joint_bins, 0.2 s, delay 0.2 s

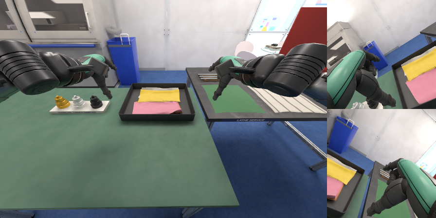R joints 71 64 -42 134 37 -74 63, 550 -180 211, 50 10 -86, 87 -1 50, 72, tips 15 -12 123, 15 106 124, 6 44 74, -10 40 66, -22 39 59. L joints 71 65 -41 134 38 -73 61, 551 184 215, 50 -10 -86, -86 0 -50, 72, tips 15 12 123, 15 -105 124, 6 -43 74, -10 -40 66, -21 -39 60. Torso joints 167. Base. Head 0 28. Camera 190 0 397, 75 0 -66, 0 -100 0

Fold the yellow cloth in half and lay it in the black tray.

done
